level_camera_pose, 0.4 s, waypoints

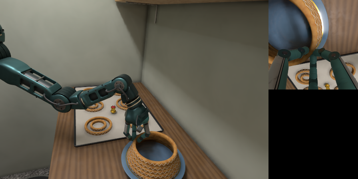R 33 477 529, -1 100 1, -91 -1 42, 7, tips 0 -21 151, 6 3 150, -6 3 149. Base. Camera 583, 3 43 90, 100 -7 0
R508619382499600501409499542007t500500500i500500500m500500500 B500500500

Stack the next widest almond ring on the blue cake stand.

R508619382500600500409500542004t500499500
